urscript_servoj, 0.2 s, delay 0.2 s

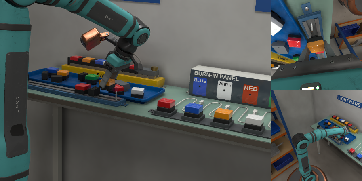R joints 11 -1 113 29 75 -107, 614 -2 75, 2 47 -88, -100 5 1, 45. Camera -712 -676 453, 89 37 -26, 40 -92 5
servoj([0.1918, -0.0249, 1.9750, 0.5008, 1.3028, -1.8692])
rq_move(150)

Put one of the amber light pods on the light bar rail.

servoj([0.1900, -0.0048, 2.0224, 0.5115, 1.2423, -1.9017])
rq_move(173)
